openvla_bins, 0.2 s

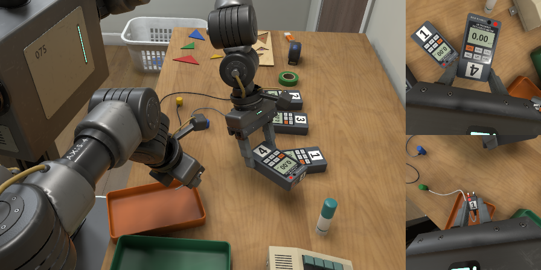R -27 89 795, 32 42 85, 76 43 -49, 21. L 129 42 856, 27 87 41, -72 46 -52, 65. Camera 686, 0 -75 -66

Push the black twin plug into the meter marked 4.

128 128 128 128 128 128 0 125 126 129 129 150 147 127
